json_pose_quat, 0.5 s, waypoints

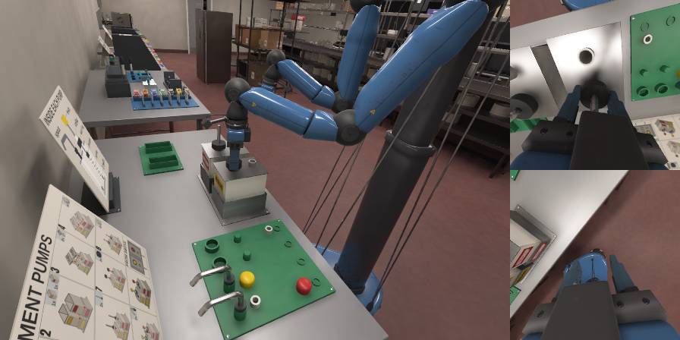R 373 -340 224, 15 -6 -99, -35 -94 1, 54. L 522 41 179, 0 0 -100, 8 100 0, 51. Base. Camera 591 757 589, -17 -84 -52, -99 14 9
{"right": {"position": [0.373, -0.340, 0.224], "rotation": [0.017, 0.981, -0.175, 0.080], "gripper": 0.054}, "left": {"position": [0.522, 0.041, 0.179], "rotation": [0.001, -0.038, -0.999, 0.000], "gripper": 0.051}, "base": [0.000, 0.000, 0.000]}

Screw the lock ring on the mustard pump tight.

{"right": {"rotation": [0.017, 0.981, -0.174, 0.080]}, "left": {"position": [0.522, 0.041, 0.178], "gripper": 0.061}}
